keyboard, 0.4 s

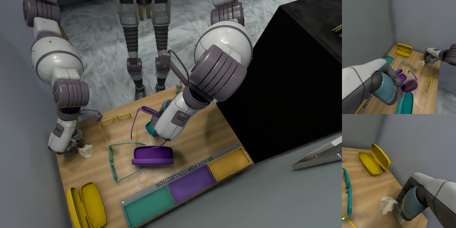R -321 711 186, 1 100 0, -59 1 -81, 1, tips 22 43 152, 24 73 155, 9 54 85. L -1 506 230, -22 85 48, 32 -40 86, 0, tips 21 -47 152, 35 -63 155, 9 -66 154. Base. Camera 743, 6 90 43, 100 -6 0

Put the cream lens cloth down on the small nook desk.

R> r8 z27 thumb -1 -5 0 index -1 6 -1 middle 0 0 2
